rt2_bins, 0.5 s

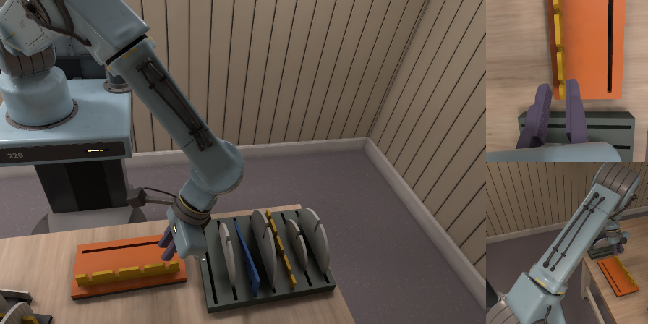R 511 280 93, 8 -47 -88, -99 -14 -1, 18. Camera 896 280 641, -71 24 -66, 23 97 10

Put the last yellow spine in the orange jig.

0 115 187 160 126 128 202 191
